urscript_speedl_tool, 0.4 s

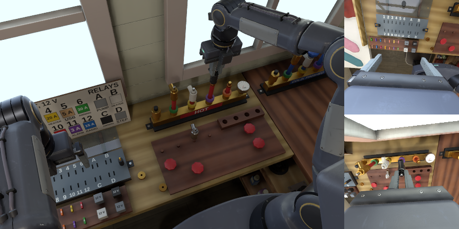R 145 672 583, -1 100 0, 94 0 35, 14. L -252 606 224, 0 100 0, 94 0 35, 110. Base. Camera 884, 1 85 53, 100 -1 0

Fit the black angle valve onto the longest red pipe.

speedl(in_tool([-0.003, 0.000, 0.048, -0.01, -0.04, -0.01]), a=5) # right
rq_move(241) # right
speedl(in_tool([-0.002, -0.001, 0.000, 0.00, 0.00, 0.00]), a=5) # left
rq_move(0) # left
set_base([0.000, 0.000, 0.000])
